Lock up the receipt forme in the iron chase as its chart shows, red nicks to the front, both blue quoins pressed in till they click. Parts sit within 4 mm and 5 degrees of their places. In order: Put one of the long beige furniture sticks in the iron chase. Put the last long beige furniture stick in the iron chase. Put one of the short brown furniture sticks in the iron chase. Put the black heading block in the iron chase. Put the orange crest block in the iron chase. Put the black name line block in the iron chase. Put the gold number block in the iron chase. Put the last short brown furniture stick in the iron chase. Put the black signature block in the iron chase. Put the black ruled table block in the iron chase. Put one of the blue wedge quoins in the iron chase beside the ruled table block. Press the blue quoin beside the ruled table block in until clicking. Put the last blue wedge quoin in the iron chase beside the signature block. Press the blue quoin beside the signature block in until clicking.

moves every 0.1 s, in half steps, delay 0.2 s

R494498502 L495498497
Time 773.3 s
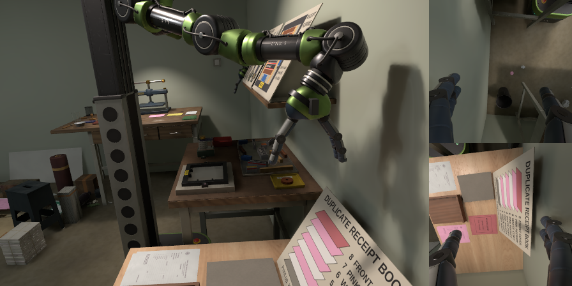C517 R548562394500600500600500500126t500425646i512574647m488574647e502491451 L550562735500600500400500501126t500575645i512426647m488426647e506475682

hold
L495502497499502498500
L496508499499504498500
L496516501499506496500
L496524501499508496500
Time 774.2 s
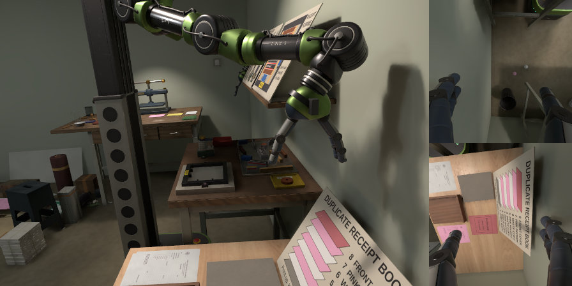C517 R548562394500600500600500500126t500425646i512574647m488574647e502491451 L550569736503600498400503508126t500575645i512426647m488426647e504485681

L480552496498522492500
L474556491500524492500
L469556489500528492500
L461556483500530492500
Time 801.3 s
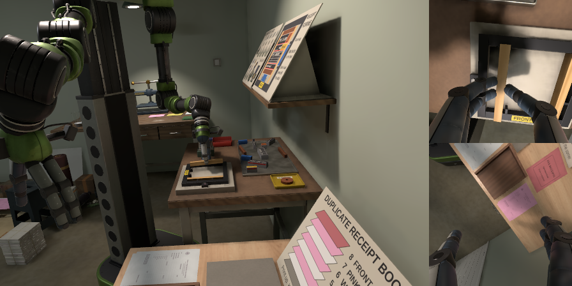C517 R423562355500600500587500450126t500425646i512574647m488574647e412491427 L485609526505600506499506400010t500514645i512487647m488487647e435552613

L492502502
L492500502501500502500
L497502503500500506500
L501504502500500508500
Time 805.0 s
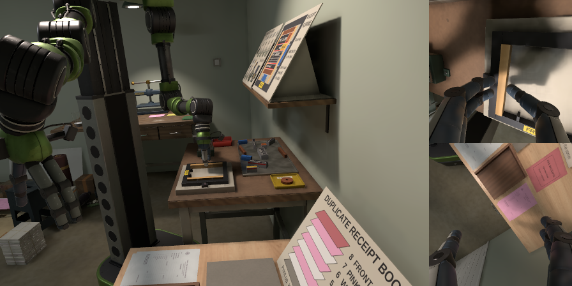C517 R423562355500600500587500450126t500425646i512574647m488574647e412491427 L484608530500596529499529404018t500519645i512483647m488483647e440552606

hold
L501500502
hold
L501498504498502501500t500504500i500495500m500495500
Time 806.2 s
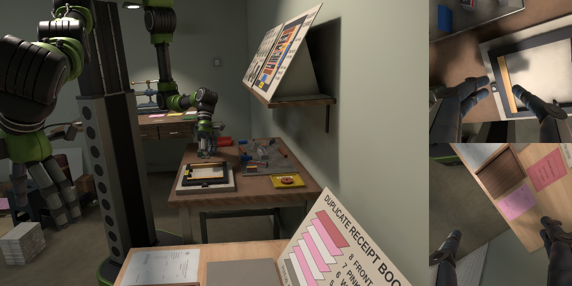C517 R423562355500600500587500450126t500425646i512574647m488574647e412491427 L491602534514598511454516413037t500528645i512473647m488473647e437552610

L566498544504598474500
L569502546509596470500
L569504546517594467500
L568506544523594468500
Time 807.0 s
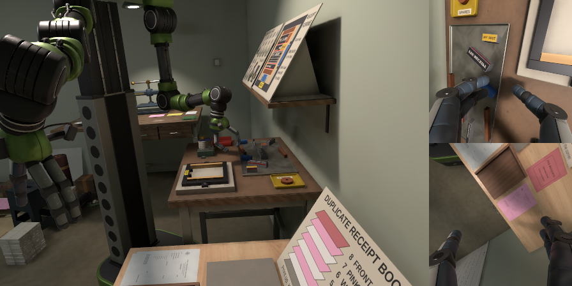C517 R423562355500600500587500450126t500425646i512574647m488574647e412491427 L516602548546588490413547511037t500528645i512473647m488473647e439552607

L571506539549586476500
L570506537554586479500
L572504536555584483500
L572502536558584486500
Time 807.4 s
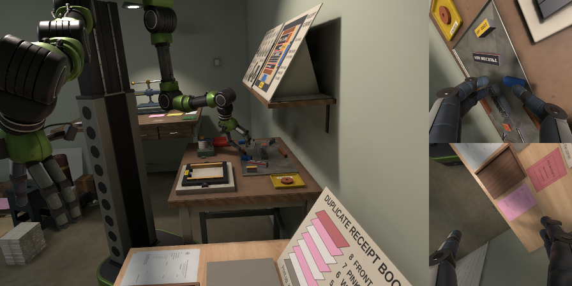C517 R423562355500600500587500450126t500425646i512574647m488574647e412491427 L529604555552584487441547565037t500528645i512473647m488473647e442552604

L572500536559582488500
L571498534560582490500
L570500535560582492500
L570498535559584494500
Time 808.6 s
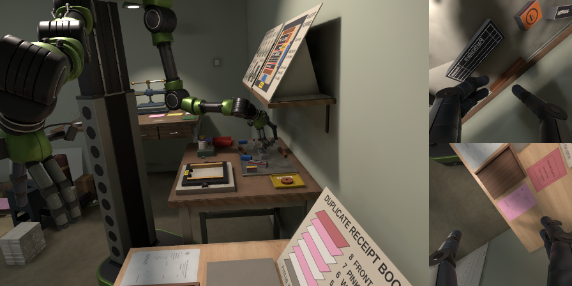C517 R423562355500600500587500450126t500425646i512574647m488574647e412491427 L566606573542591499577464553037t500528645i512473647m488473647e451551601

L533518504521554527500
L523520501513544529500
L516516497507534529500
L510514497504526526500
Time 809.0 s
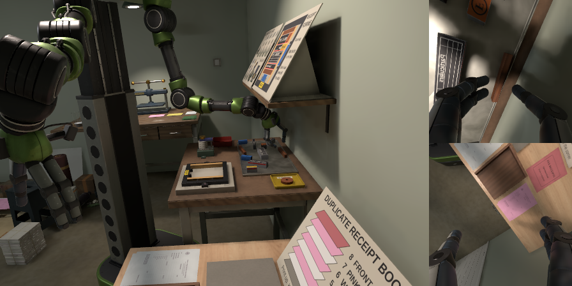C517 R423562355500600500587500450126t500425646i512574647m488574647e411491427 L572610574527596501595474516037t500528645i512473647m488473647e459549599

L504508499501516516500
L501502502500508508500
L499500503
hold
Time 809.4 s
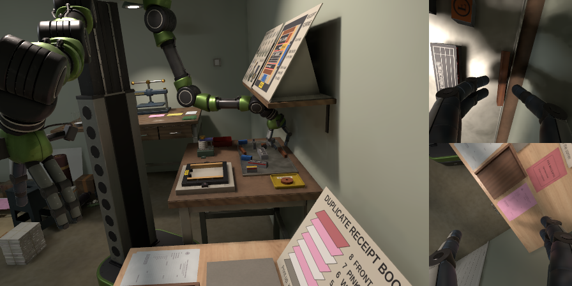C517 R423562355500600500587500450126t500425646i512574647m488574647e411491427 L573612573515599500599485504037t500528645i512473647m488473647e465548598

hold
L501508502500500506500
L503516503500500515500
L503524503498500521500
L503526503498500526500
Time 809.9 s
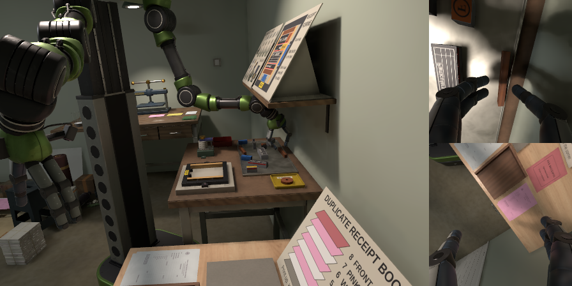C517 R423562355500600500587500450126t500425646i512574647m488574647e411491427 L573613573513599500599487504037t500528645i512473647m488473647e468547598

L501526504499500523500
L501520504500500519500
hold
L501502502499500504500
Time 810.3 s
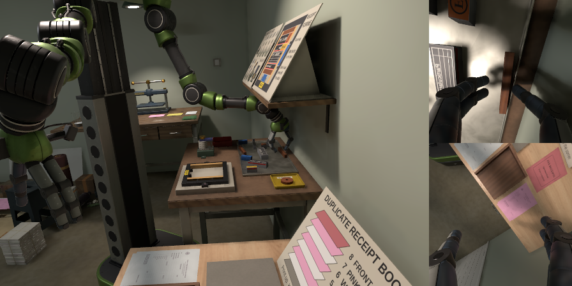C517 R423562355500600500587500450126t500425646i512574647m488574647e411491427 L573618573498600500600502504037t500528645i512473647m488473647e476544596

hold
Lt500501501
hold
Lt500497501i500504500m500505500
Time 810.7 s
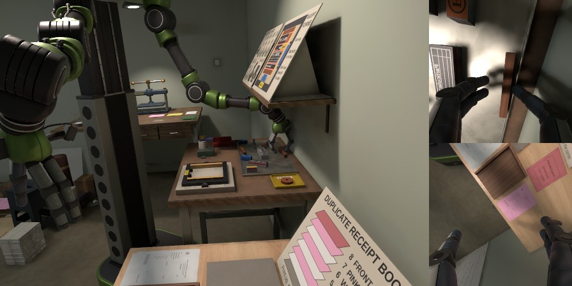C517 R423562355500600500587500450126t500425646i512574647m488574647e411491427 L573619573495600500600505504037t500528645i512473647m488473647e477543596

Lt500495500i500505500
Lt500495500i500505500m500505500
Lt500494500i500505500m500505500
Lt500499500i500505500m500505500
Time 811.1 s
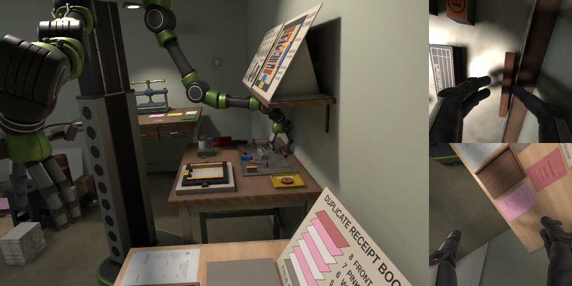C517 R423562355500600500587500450126t500425646i512574647m488574647e411491427 L574618573495600500600505504030t500525646i512477647m488478647e477543596

Li500505500m500505500
Li500505500m500505500
Li500505500m500505500
Li500505500m500505500
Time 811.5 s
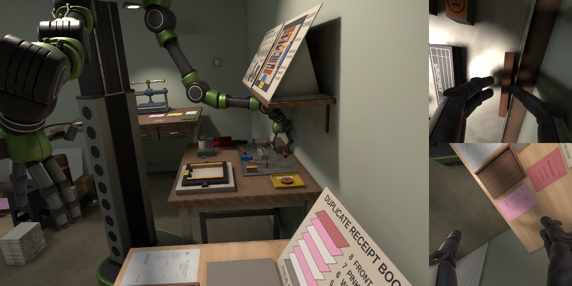C517 R423562355500600500587500450126t500425646i512574647m488574647e411491427 L574618573495600500600505504025t500525646i512483647m488483647e477543596

Li500505500m500505500
Li500505500m500506500
Li500505500m500506500
Li500505500m500506500
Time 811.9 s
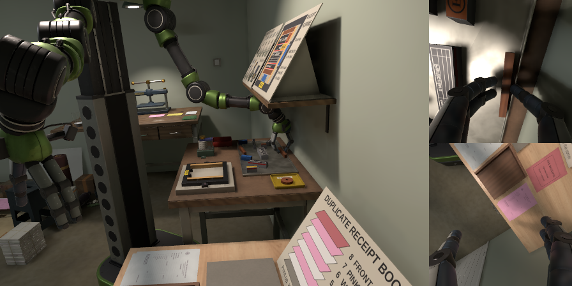C517 R423562355500600500587500450126t500425646i512574647m488574647e411491427 L574618573495600500600505504019t500525646i512488647m488488647e477543596

Li500506500m500506500
Lt500498500i500501500m500501500
Lt500495499i500502499m500502499
Lt500491497i500503497m500504497
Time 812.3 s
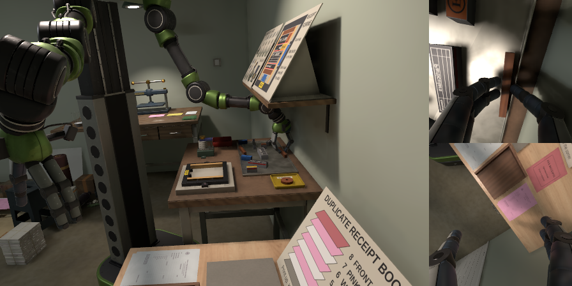C517 R423562355500600500587500450126t500425646i512574647m488574647e411491427 L574618573495600500600505504014t500525646i512493647m488494647e477543596

Lt500489497i500506497m500506497
Lm500505497
L492494502496502495500t500489497
L488486502494504487500m500504498
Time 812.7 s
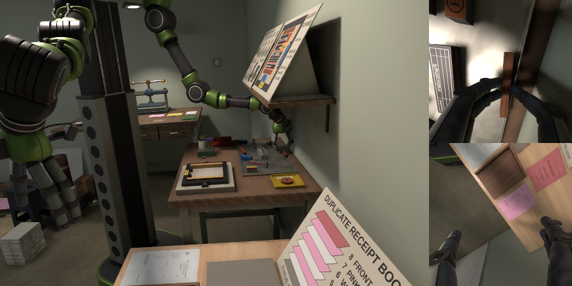C517 R423562355500600500587500450126t500425646i512574647m488574647e411491427 L574619573495600500600505504010t500523645i512496645m488496645e477543596

L483474499488508474500
L476460497484512463500i500505498m500505498
L458444486480516450500t500492497m500507497
L439432473480518443500i500506497
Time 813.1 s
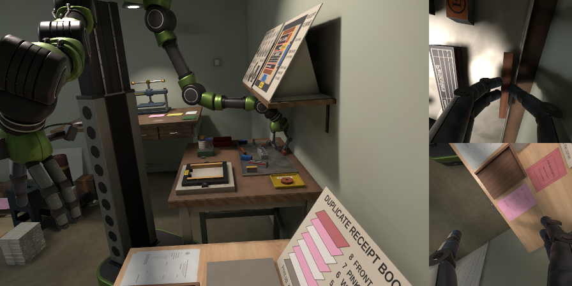C517 R423562355500600500587500450126t500425646i512574647m488574647e411491427 L572615572508599494600492500009t500521645i512495646m488495646e467547599

L414436452484514457500
L397450434
L390470417500502500500
L388482411504500513500
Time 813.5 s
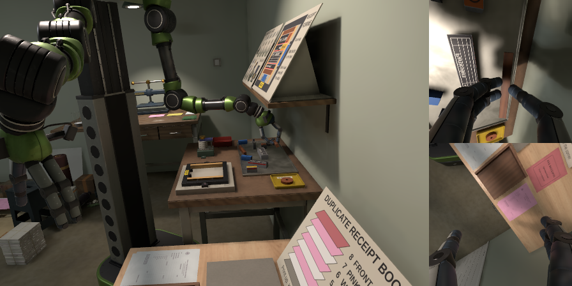C517 R423562355500600500587500450126t500425646i512574647m488574647e411491427 L559604565533593483594466494009t500521645i512495645m488495646e443552605

L388486411506498519500
L386488412507496521500
L386488412509494522500
L385490413509494522500
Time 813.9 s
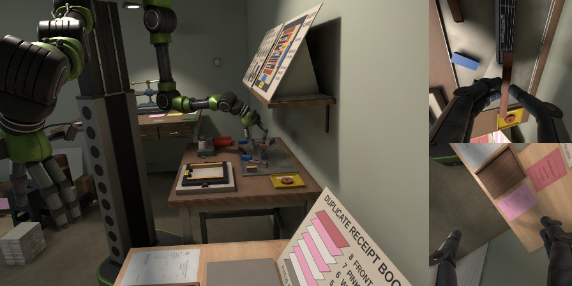C517 R423562355500600500587500450126t500425646i512574647m488574647e412491427 L539601549525596487596474493009t500521645i512495645m488495646e438552608

L384490411510494524500
L384492411508494525500
L386494410508494525500
L389498413509496522500
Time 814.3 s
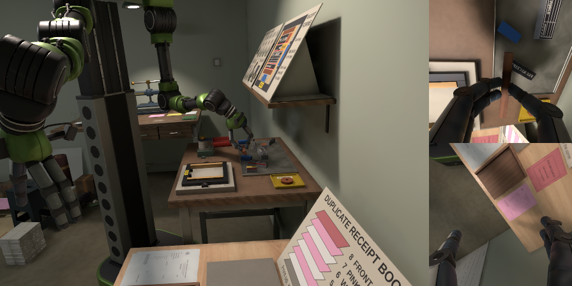C517 R423562355500600500587500450126t500425646i512574647m488574647e412491427 L518600533512599493599488496009t500521645i512495645m488495646e440552605

L397506419509496522500
L410518432506496519500
L433532452505496515500
L457540471504498511500
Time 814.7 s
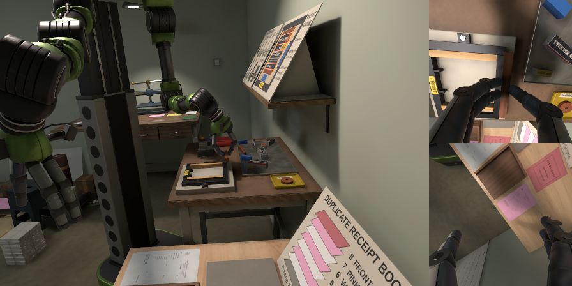C517 R423562355500600500587500450126t500425646i512574647m488574647e412491427 L500601518500600499600500499009t500521645i512495645m488495646e444551597

L479530486
L491514497499500504500
hold
hold
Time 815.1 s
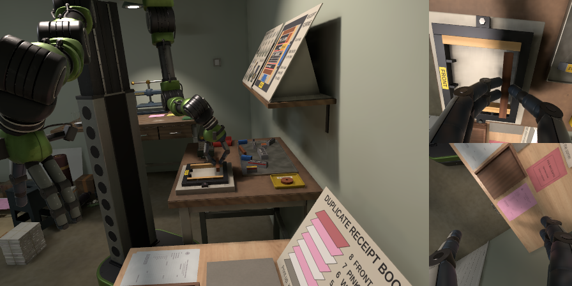C517 R423562355500600500587500450126t500425646i512574647m488574647e412491427 L494606514495600500600505500009t500521645i512495645m488495646e445551594

hold
L492512502501504497500
L486524502502506493500
L487532504
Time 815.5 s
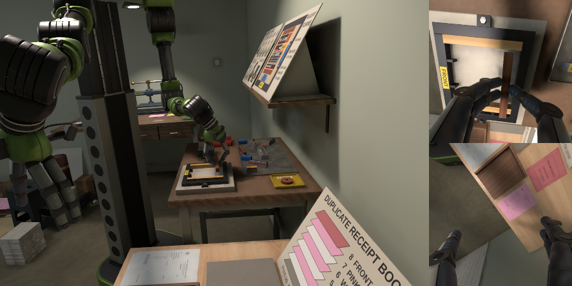C517 R423562355500600500587500450126t500425646i512574647m488574647e412491427 L494607514495600500600505499009t500521645i512495645m488495646e445551594

L492530502
L497524503
L499516503500500500500
Lt500493498i500507497
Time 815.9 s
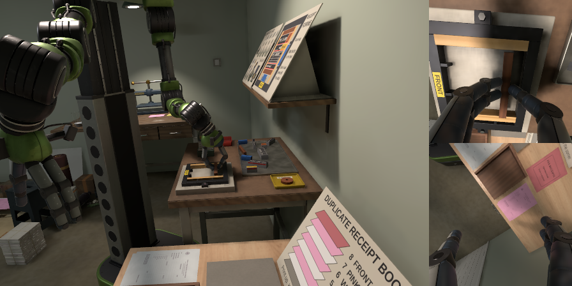C517 R423562355500600500587500450126t500425646i512574647m488574647e412491427 L492612514498600501600502497009t500521645i512495645m488495646e444551595

hold
hold
L501498504t500495499i500505498m500505498
L503498503t500498499i500502499m500502499
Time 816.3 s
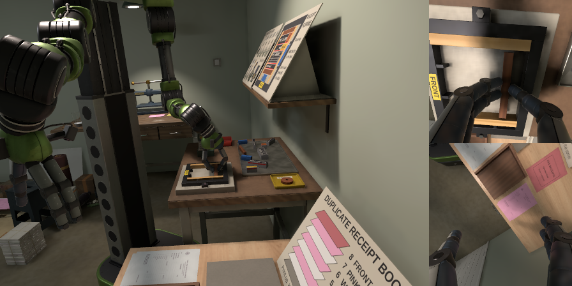C517 R423562355500600500587500450126t500425646i512574647m488574647e412491427 L492613514498600501600502497009t500521645i512495645m488495645e444551594

L505498503t500501500i500499500m500499500
L507498502t500501500i500498500m500498500
L507498502t500501500
L505498503499500498500
